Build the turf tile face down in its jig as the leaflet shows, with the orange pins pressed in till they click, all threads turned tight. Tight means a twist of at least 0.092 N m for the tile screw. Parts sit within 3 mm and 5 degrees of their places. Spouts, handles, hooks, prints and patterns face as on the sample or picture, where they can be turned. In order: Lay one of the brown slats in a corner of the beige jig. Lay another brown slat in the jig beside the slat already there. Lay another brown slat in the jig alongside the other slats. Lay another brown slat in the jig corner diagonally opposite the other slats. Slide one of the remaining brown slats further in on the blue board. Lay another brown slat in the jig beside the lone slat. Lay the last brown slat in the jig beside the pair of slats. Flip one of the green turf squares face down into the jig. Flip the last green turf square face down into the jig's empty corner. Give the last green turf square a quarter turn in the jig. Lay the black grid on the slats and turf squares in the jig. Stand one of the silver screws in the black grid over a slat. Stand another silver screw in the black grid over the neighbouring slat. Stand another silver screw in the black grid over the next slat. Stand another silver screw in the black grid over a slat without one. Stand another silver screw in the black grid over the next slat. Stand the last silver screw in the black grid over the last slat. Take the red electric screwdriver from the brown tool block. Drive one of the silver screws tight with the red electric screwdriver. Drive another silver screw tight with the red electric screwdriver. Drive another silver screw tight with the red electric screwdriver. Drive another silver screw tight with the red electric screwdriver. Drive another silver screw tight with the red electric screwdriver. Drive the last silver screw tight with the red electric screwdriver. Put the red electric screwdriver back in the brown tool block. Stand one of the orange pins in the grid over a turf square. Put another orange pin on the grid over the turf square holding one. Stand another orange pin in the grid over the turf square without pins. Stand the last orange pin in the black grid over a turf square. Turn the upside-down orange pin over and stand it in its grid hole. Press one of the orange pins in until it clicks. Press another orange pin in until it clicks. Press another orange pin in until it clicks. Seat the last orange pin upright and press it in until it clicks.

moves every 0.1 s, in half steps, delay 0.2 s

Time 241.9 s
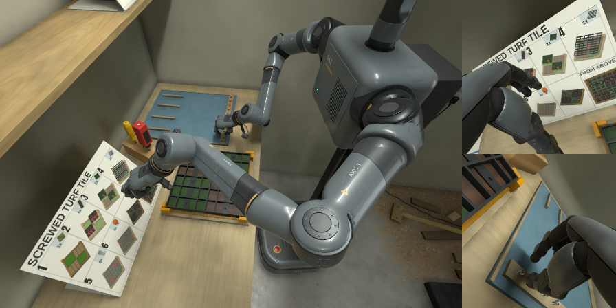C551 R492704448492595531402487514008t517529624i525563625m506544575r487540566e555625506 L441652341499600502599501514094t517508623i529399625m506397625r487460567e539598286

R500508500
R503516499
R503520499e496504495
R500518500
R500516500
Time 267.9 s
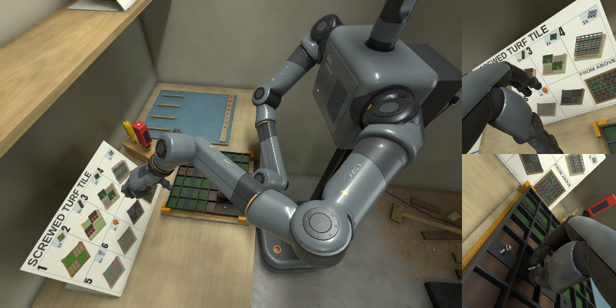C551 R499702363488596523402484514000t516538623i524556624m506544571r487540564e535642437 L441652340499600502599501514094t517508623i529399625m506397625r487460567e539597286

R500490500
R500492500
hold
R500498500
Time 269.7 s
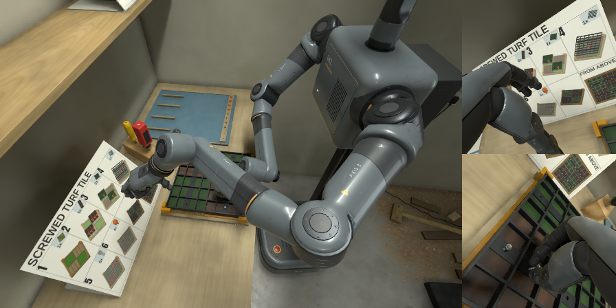C551 R499702362514598514402512513000t516538623i524556624m506544571r487540564e533642442 L441652340499600502599501514094t517508623i529399625m506397625r487460567e539598286

R501502498
hold
R503500499
hold
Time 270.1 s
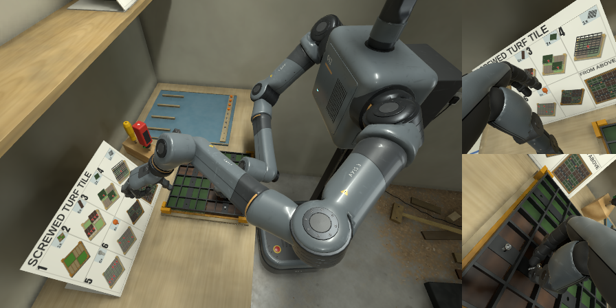C551 R499702363514598514402512513000t516538623i524556624m506544571r487540564e533642442 L441652341499600502599501514094t517508623i529399625m506397625r487460567e539598286

hold
hold
R497500501
R497502501
hold
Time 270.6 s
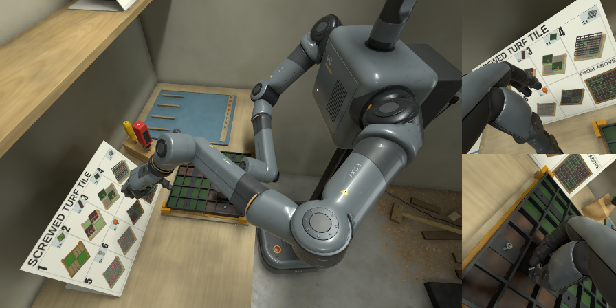C551 R499702362514598514402512513000t516538623i524556624m506544571r487540564e533642442 L441652340499600502599501514094t517508623i529399625m506397625r487460567e539598286

hold
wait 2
R503496499
R503494499
hold
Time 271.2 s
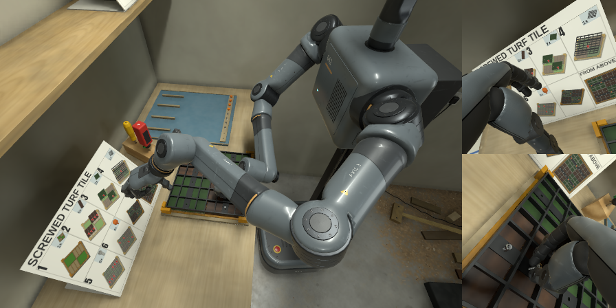C551 R499703363514598515402512513000t516538623i524556624m506544571r487540564e533642442 L441652340499600502599501514094t517508623i529399625m506397625r487460567e539598286

hold
hold
R498502503
R496504502
hold
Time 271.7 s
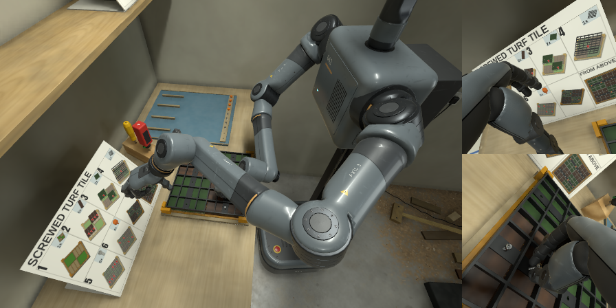C551 R499702362514598514402512513000t516538623i524556624m506544571r487540564e533642442 L441652340499600502599501514094t517508623i529399625m506397625r487460567e539598286

R499500497
R502500497
R504500498
R503500502
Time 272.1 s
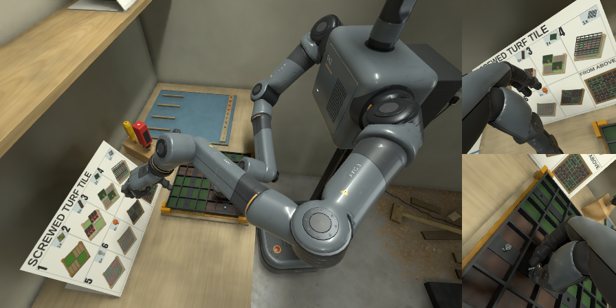C551 R499703363514598515402512513000t516538623i524556624m506544571r487540564e533642442 L441652340499600502599501514094t517508623i529399625m506397625r487460567e539598286

R502500504
hold
R498500499
R498498499
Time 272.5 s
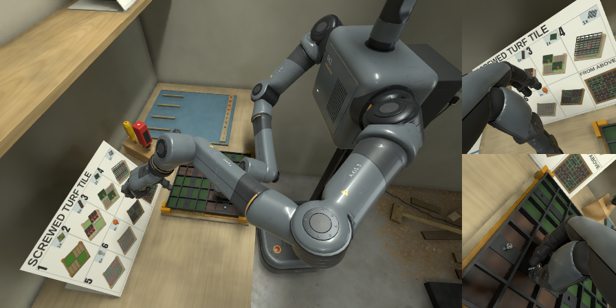C551 R499703363514598514402512513000t516538623i524556624m506544571r487540564e534642442 L441652340499600502599501514094t517508623i529399625m506397625r487460567e539598286

R501494498
hold
hold
hold
